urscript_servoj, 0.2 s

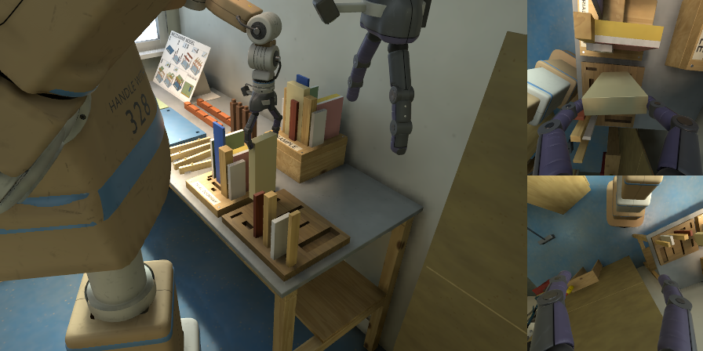R joints 136 4 -111 79 -84 48 68, 392 -122 576, 0 0 -100, 0 100 0, 126, tips 0 -74 146, 0 74 147. L joints 89 63 -115 94 -64 -3 -23, 348 454 241, 1 0 -100, 81 58 0, 82, tips 0 50 146, 0 -49 146. Torso joints 761. Base. Camera 185 -550 779, 14 83 -55, 99 -15 1
servoj([2.3655, 0.0735, -1.9455, 1.3761, -1.4731, 0.8290, 1.1883]) # right
rq_move(0) # right
set_thumb([0.000, -0.074, 0.146]) # right
set_index([0.000, 0.074, 0.147]) # right
servoj([1.5498, 1.0944, -2.0006, 1.6483, -1.1148, -0.0459, -0.4013]) # left
rq_move(89) # left
set_thumb([0.000, 0.050, 0.146]) # left
set_index([0.000, -0.049, 0.146]) # left
set_torso([0.761])
set_base([0.000, 0.000, 0.0000])

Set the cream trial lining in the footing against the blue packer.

servoj([2.3649, 0.0732, -1.9466, 1.3747, -1.4727, 0.8288, 1.1871]) # right
servoj([1.5267, 1.2522, -1.9579, 1.9519, -1.1626, -0.1530, -0.0187]) # left
rq_move(119) # left
set_thumb([0.000, 0.013, 0.139]) # left
set_index([0.000, 0.001, 0.133]) # left
set_base([0.000, 0.000, 0.0001])
